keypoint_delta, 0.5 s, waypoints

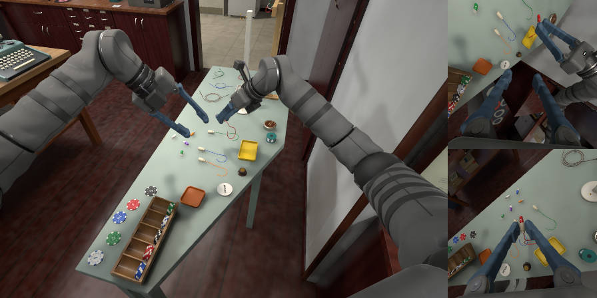R -2 475 631, -52 79 32, 68 16 72, 12. L -80 390 487, 58 81 11, 78 -59 22, 50. Camera 629, 0 71 71, 100 0 0

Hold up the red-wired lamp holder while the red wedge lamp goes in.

R491575551519512501505502499 L500500500500500500500500500
